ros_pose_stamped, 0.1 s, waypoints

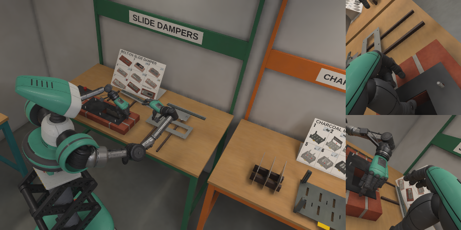R 611 -17 194, -5 58 -82, -7 81 58, 96, tips 15 -12 123, 21 106 124, 4 106 125, -13 107 122, -28 104 102. L 530 158 60, 3 -11 -99, -37 92 -11, 28, tips 15 -17 124, 15 -77 125, 6 -44 74, -10 -40 66, -21 -39 60. Base. Camera -245 -1133 1397, 52 54 -66, 76 -64 8
right_pose: {position: {x: 0.6110, y: -0.0173, z: 0.1938}, orientation: {x: 0.039, y: -0.952, z: -0.303, w: 0.016}}
right_gripper: {position: 0.0960}
right_thumb: {thumb_x: 0.0150, thumb_y: -0.0121, thumb_z: 0.1231}
right_index: {index_x: 0.0211, index_y: 0.1057, index_z: 0.1242}
right_middle: {middle_x: 0.0040, middle_y: 0.1064, middle_z: 0.1253}
right_ring: {ring_x: -0.0125, ring_y: 0.1067, ring_z: 0.1216}
right_little: {little_x: -0.0282, little_y: 0.1044, little_z: 0.1022}
left_pose: {position: {x: 0.5295, y: 0.1578, z: 0.0599}, orientation: {x: -0.190, y: 0.980, z: -0.056, w: 0.005}}
left_gripper: {position: 0.0280}
left_thumb: {thumb_x: 0.0153, thumb_y: -0.0172, thumb_z: 0.1239}
left_index: {index_x: 0.0153, index_y: -0.0767, index_z: 0.1251}
left_middle: {middle_x: 0.0064, middle_y: -0.0437, middle_z: 0.0739}
left_ring: {ring_x: -0.0097, ring_y: -0.0403, ring_z: 0.0662}
left_little: {little_x: -0.0213, little_y: -0.0391, little_z: 0.0596}
base: {forward: 0.0000, left: 0.0000, turn_left: 0.000}

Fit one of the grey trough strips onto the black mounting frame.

right_pose: {position: {x: 0.6109, y: -0.0172, z: 0.1940}, orientation: {x: 0.039, y: -0.952, z: -0.304, w: 0.015}}
right_thumb: {thumb_x: 0.0149, thumb_y: -0.0120, thumb_z: 0.1231}
right_index: {index_x: 0.0211, index_y: 0.1056, index_z: 0.1243}
right_ring: {ring_x: -0.0126, ring_y: 0.1067, ring_z: 0.1216}
right_little: {little_x: -0.0282, little_y: 0.1043, little_z: 0.1022}
left_pose: {position: {x: 0.5299, y: 0.1578, z: 0.0820}, orientation: {x: -0.190, y: 0.980, z: -0.051, w: 0.006}}
left_gripper: {position: 0.0284}
left_thumb: {thumb_x: 0.0153, thumb_y: -0.0168, thumb_z: 0.1237}
left_index: {index_x: 0.0154, index_y: -0.0768, index_z: 0.1254}
left_middle: {middle_x: 0.0065, middle_y: -0.0438, middle_z: 0.0737}
left_ring: {ring_x: -0.0098, ring_y: -0.0407, ring_z: 0.0645}
left_little: {little_x: -0.0208, little_y: -0.0395, little_z: 0.0587}
base: {forward: -0.0004, left: 0.0006, turn_left: 0.000}
